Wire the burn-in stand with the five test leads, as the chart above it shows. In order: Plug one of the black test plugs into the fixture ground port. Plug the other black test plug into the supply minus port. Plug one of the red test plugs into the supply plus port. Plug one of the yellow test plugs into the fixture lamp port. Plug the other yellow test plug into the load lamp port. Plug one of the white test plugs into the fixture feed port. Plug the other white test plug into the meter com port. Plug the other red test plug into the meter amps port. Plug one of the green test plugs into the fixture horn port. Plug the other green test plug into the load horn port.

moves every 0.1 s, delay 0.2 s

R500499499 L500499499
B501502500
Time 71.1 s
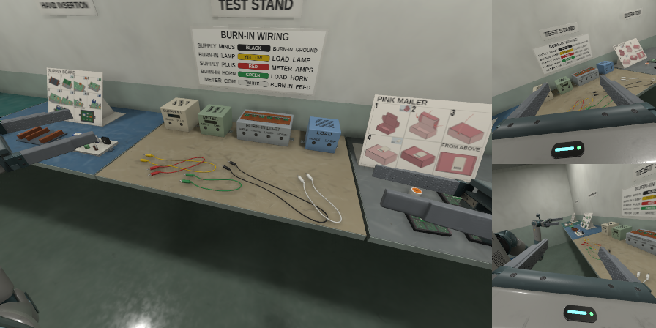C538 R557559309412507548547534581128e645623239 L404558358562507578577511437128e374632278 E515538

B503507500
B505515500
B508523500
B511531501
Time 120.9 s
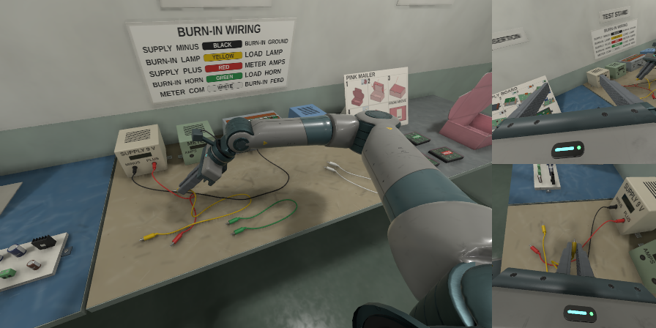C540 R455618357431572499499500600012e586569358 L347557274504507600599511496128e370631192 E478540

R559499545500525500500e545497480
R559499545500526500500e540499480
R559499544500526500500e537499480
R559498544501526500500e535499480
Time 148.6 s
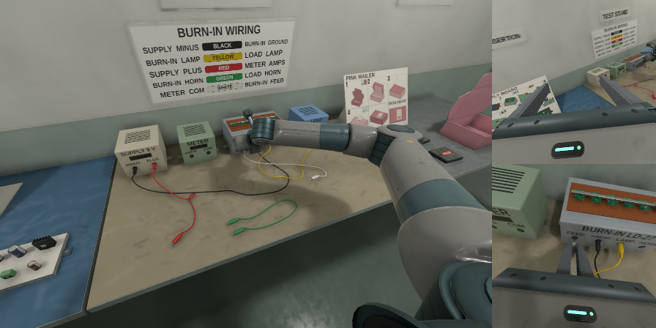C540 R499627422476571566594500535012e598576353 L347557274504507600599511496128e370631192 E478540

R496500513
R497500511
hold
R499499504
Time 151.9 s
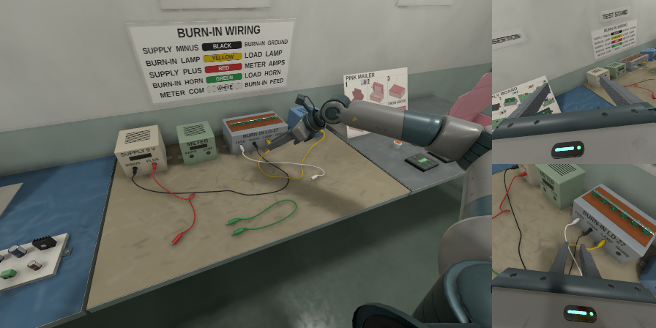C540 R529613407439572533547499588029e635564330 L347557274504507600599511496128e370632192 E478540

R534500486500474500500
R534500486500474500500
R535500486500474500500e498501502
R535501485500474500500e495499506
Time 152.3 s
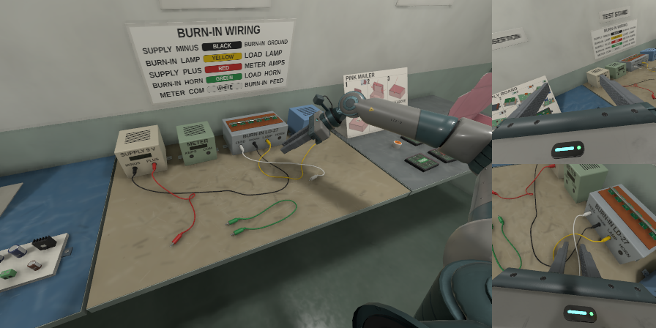C540 R540614403432572515521500598029e638565326 L347557274504507600599511496128e370632192 E478540

R536501486500474500500
R536501486500475500500
R537501486500475499500
R536502486500475499500
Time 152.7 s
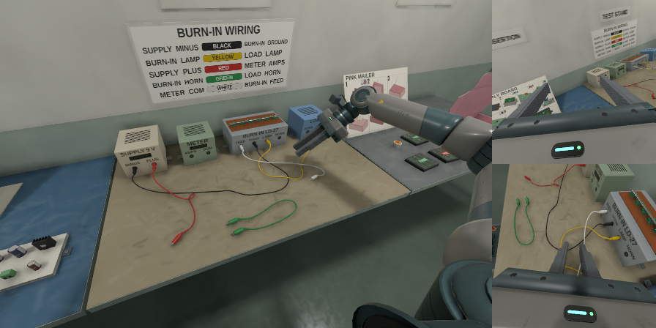C540 R551614399431572495492500600029e637565327 L347557274504507600599511496128e370631192 E478540

R537503487500475499500
R535504487500476499500
R532506488500478499500
R527511490500482499500
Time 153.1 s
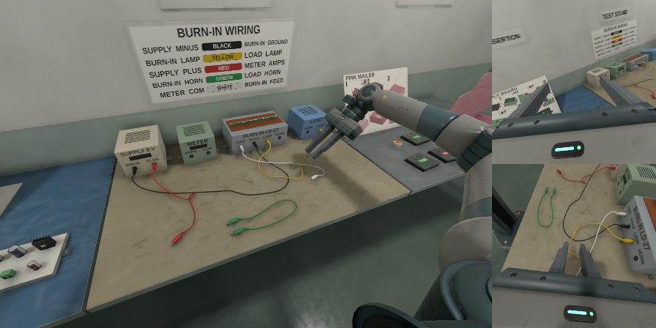C540 R563615395435572476465500594029e634565330 L347557274504507600599511496128e370631192 E478540

R520518492500487499500
R513522495500491499500
R507520497
R503515498
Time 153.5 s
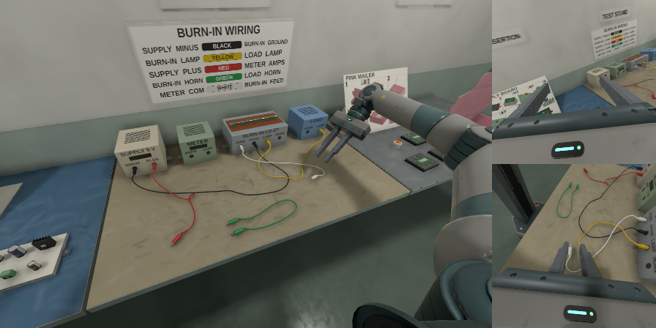C540 R573618392441572463446499584029e630567334 L347557274504507600599511496128e370631192 E478540

hold
R500503499
hold
hold
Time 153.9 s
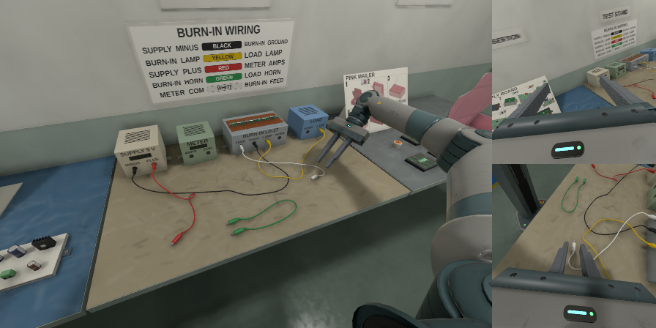C540 R574624391443572460442500582029e629569335 L347557274504507600599511496128e370631192 E478540

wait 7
R494507496
R489516493
R485525490500501500500
R485528491
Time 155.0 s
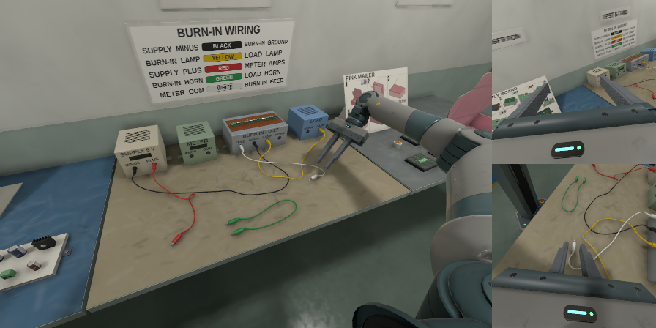C540 R574624391444572460442500582029e629569335 L347557274504507600599511496128e370631192 E478540

R489526493
R494522496
R497514498
R499507499
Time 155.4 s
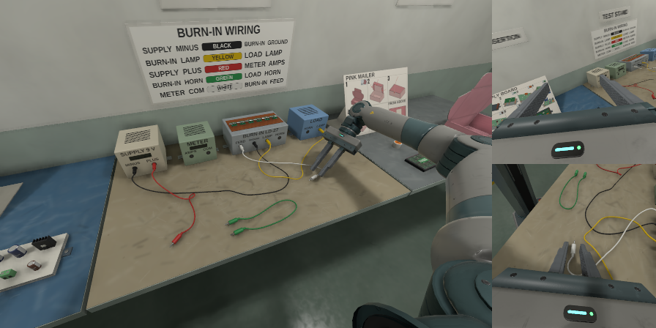C540 R569633389443572460443500582029e629572334 L347557274504507600599511496128e370631192 E478540

hold
hold
R501499499501500499471
hold
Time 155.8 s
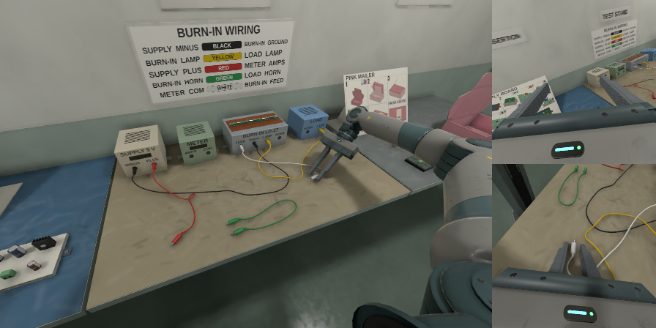C540 R569637388443572461443500582029e629574334 L347557274504507600599511496128e370631192 E478540

hold
R500499499500500500500
hold
hold
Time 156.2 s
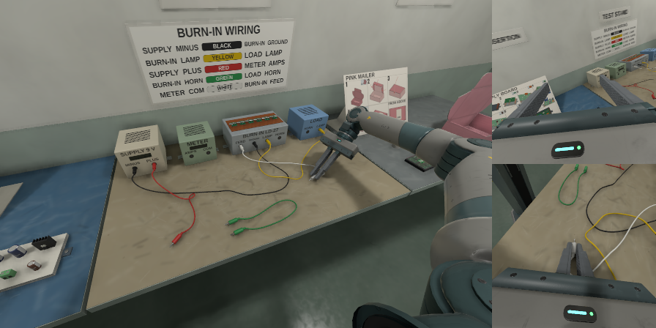C540 R569637388444573461443500582012e629573333 L347557274504507600599511496128e370631192 E478540

R500488499
R499477499
R497463499500502500500e504485500
R491457499500504500500
R479459500500510500500
R466466501500516501500
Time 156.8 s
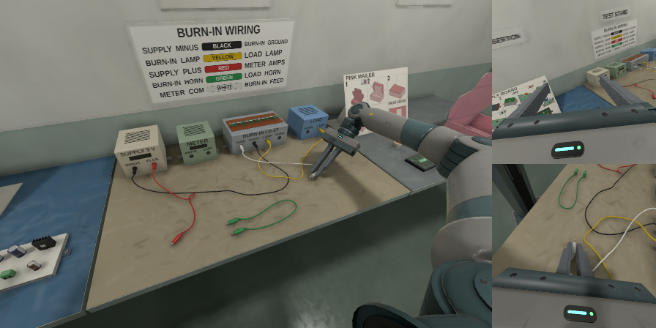C540 R569631388444573461443500582012e630571333 L347557274504507600599511496128e370631192 E478540

R457478502500522501500
R451487502500524501500
R450494503500526501500
R449497503500526501500
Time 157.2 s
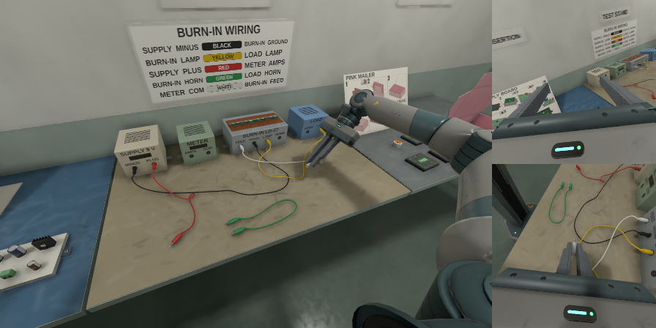C540 R560620389439573470456500590012e633567331 L347557274504507600599511496128e370631192 E478540

R450499503500526501500
R451499503500526501500
R451499503500526501500
R451499503501526501500e497495504
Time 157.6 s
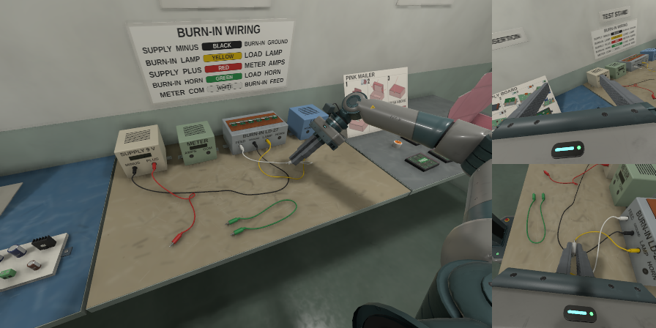C540 R543619390433573488483500599012e636566328 L347557274504507600599511496128e370631192 E478540

R451499503501526501500e492495509
R451498503501526500500
R452498502500526501500
R452498502500526501500
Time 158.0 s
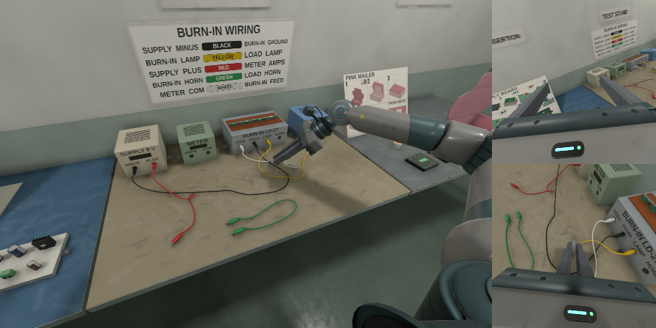C540 R528619391433573508512500599012e636565328 L347557274504507600599511496128e370631192 E478540

R453498502500526501500
R453497502501526501500
R453497503501526500500
R454497503501526501500
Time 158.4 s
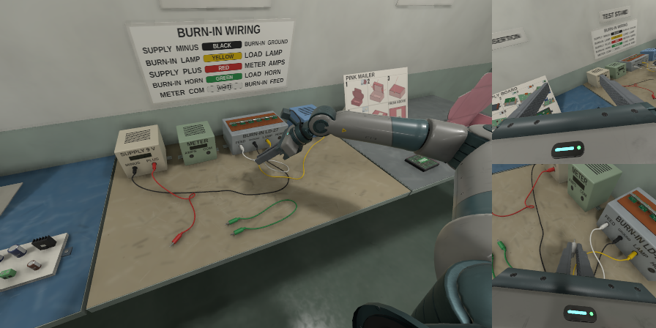C540 R512619392438573527540500592012e629565335 L347557274504507600599511496128e370631192 E478540

R454497503500526501500
R455497503500527501500
R455498502501527501500
R456498502501526500500e427511532
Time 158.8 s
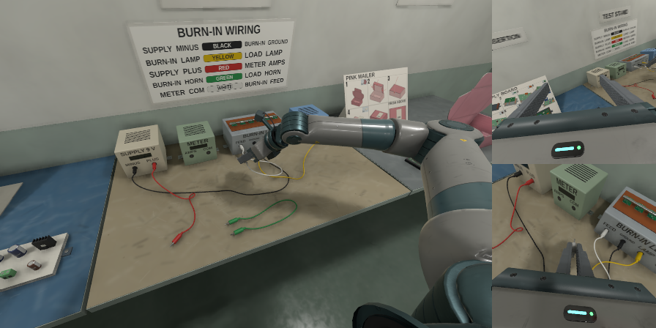C540 R497619393448573544564500577012e615568345 L347557274504507600599511496128e370631192 E478540

R456500503501525500500e424510528
R458502506501524500500e422506524
R461509512500521500500e428510517
R465515518501518500500e438513511
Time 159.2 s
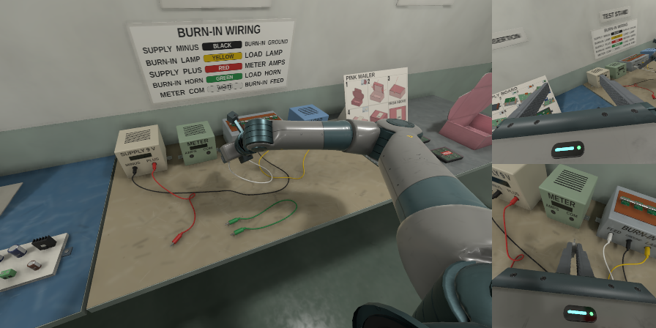C540 R482619394462573557583500555012e593573356 L347557274504507600599511496128e370631192 E478540

R474519522
R483520523501506500500
R491514521
R495508517
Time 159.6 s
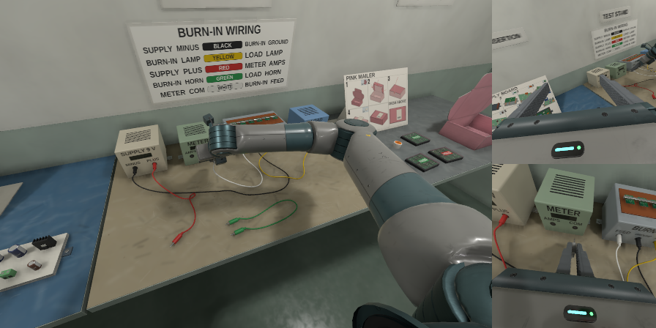C540 R470623399476573564593500536012e572576360 L347557274504507600599511496128e371631192 E478540

R498503511
R499500505
hold
hold
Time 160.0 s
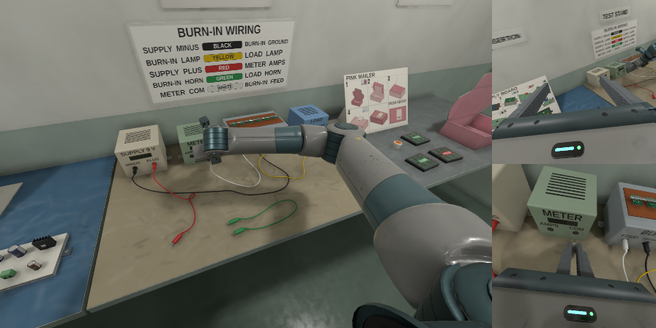C540 R467627405477573564594499535012e568578360 L347557274504507600599511496128e370631192 E478540

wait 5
R502499500
hold
hold
hold
R501500504
R499500509501500501500
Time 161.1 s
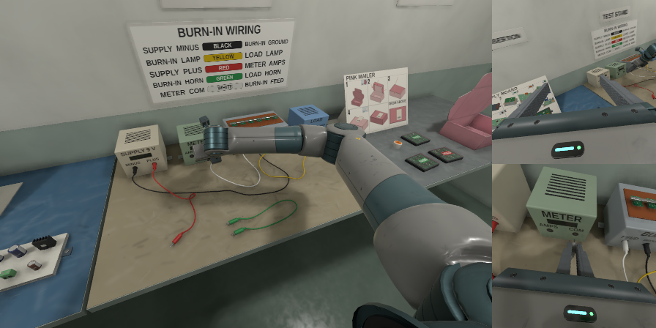C540 R467627406476573565594499535012e568578360 L347557274504507600599511496128e370631192 E478540

R498500512
R497499512
R497499512
R496499512
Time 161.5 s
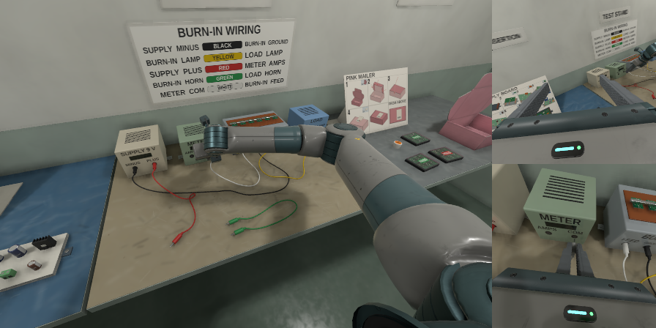C540 R467627409476572565594500535012e568579360 L347557274504507600599511496128e370631192 E478540

R496499514
R497499514
R498499512
R499499510
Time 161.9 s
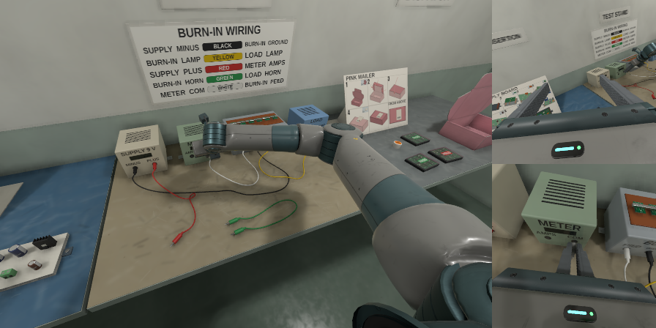C540 R465627412476573564594500535012e566579361 L347557274504507600599511496128e370631192 E478540

R501499505
R502499501
R503499499
R503499498
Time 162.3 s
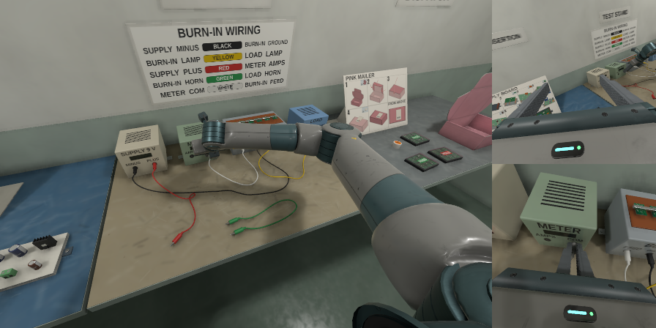C540 R465627414476573564594500535012e565578361 L347557274504507600599511496128e370631192 E478540

hold
R503498498
hold
hold
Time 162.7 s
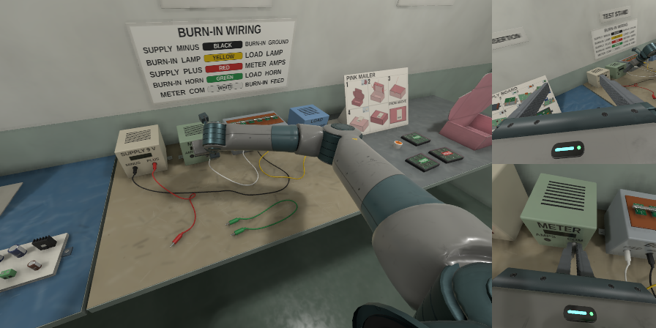C540 R465627413476572565594500535012e566579360 L347557274504507600599511496128e371631192 E478540

R503498498501500500517
Re499496501
hold
hold
R501499499
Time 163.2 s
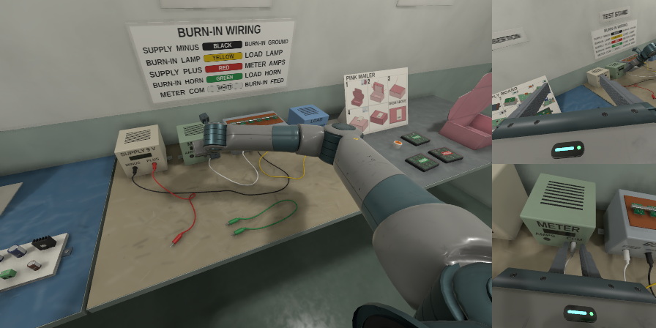C540 R465627412475571565594500535029e567579361 L347557274504507600599511496128e370631192 E478540

R502491495
R505481490
R506470484
R507463478500497500500
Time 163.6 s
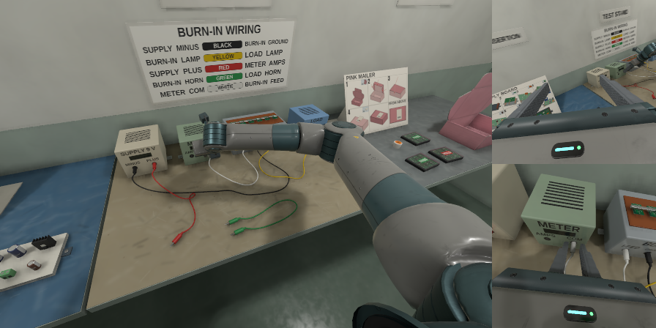C540 R466626412476571566594500535029e567577361 L347557274504507600599511496128e370631192 E478540

R505463472499492500500
R502468467499485500500
R498479466499480500500
R495490468500477500500
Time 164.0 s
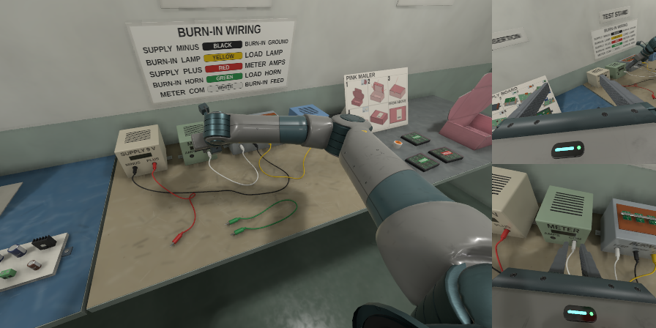C540 R467615405472572564592500539029e570573361 L347557274504507600599511496128e370631192 E478540

R494498470500475500500e523495496
R493501471500475500500
R493501471500475500500
R493500471500475500500
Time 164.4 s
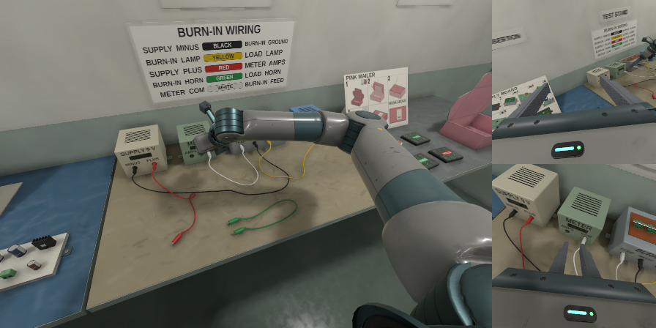C540 R465611395458572555579500561029e577570360 L347557274504507600599511496128e370631192 E478540

R494500471500474500500
R494501470499474500500
R494501470499474500500
R494501469499475501500
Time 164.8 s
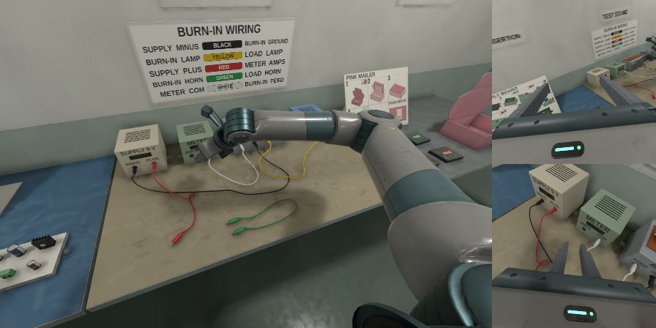C540 R463611385444572541559499581029e584569359 L347557274504507600599511496128e370631192 E478540

R495500470500475501500e510494497
R495500470500475501500
R495500470500475500500
R496501469500475500500
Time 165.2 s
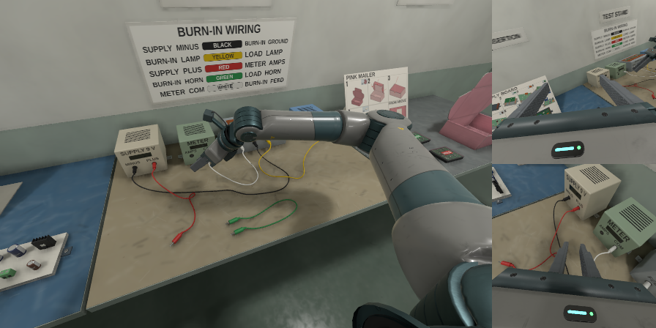C540 R460612376435572524534500594029e589568358 L347557274504507600599511496128e370631192 E478540

R496501469500475500500
R497501469499474500500
R497501469499474500500
R497501469499474500500
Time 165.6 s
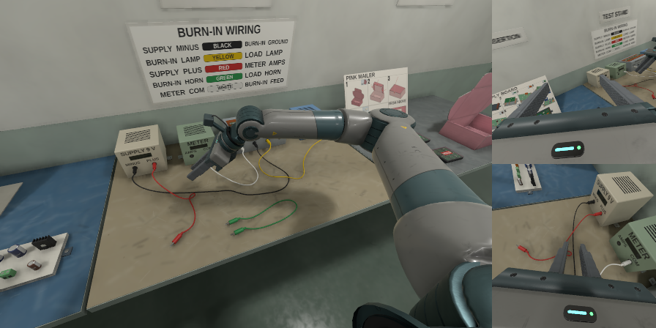C540 R459613366431572505506499600029e590567357 L347557274504507600599511496128e370631192 E478540

R497501468500475500500
R498500469500475500500
R498500469500475500500
R499500470500475500500
